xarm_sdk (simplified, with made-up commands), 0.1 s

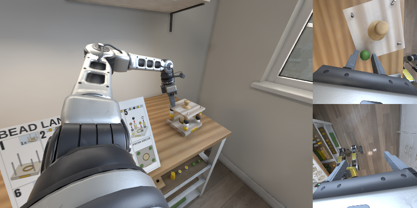R 305 -352 446, 0 0 -100, 0 -100 0, 110. L 431 535 154, 22 -9 -97, -35 -94 0, 40. Base. Head 62 30. Camera 83 80 466, 41 77 -50, 88 -47 0
right.set_servo_cartesian([304.7, -351.7, 446.0, 179.9, 0.0, 0.0])
right.set_gripper_position(850)
left.set_servo_cartesian([430.7, 535.4, 153.9, 179.8, -13.9, -20.7])
left.set_gripper_position(306)
base.move(0.0, 0.0, 0.0)
head.move(61.9, 29.7)

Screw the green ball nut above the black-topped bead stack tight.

right.set_servo_cartesian([305.0, -351.6, 446.0, 179.9, 0.0, 0.0])
left.set_servo_cartesian([431.2, 535.8, 154.1, 180.0, -7.3, -14.7])
head.move(61.8, 29.7)
